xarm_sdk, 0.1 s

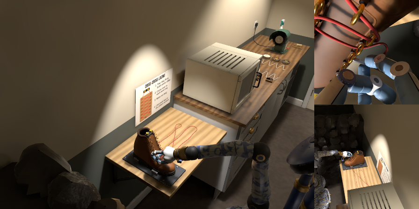R 650 92 936, 86 1 -51, -2 100 -1, 14, tips 0 28 103, 6 2 147, -10 1 148. Base. Camera 121 1125 2038, 38 -75 -54, -87 -48 5
arm.set_servo_cartesian([650.1, 91.6, 935.8, -179.0, 59.7, -178.1])
arm.set_gripper_position(83)
arm.move_thumb(0.0, 28.4, 103.1)
arm.move_index(5.8, 2.5, 146.6)
arm.move_middle(-9.9, 1.4, 148.1)
base.move(0.0, 0.0, 0.0)

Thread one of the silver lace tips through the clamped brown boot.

arm.set_servo_cartesian([648.5, 85.9, 936.7, -178.9, 59.6, -178.0])
arm.set_gripper_position(0)
arm.move_thumb(0.0, 28.5, 102.3)
arm.move_index(-7.1, 1.1, 140.1)
arm.move_middle(2.5, -0.2, 143.0)
base.move(-0.1, 0.0, 0.0)
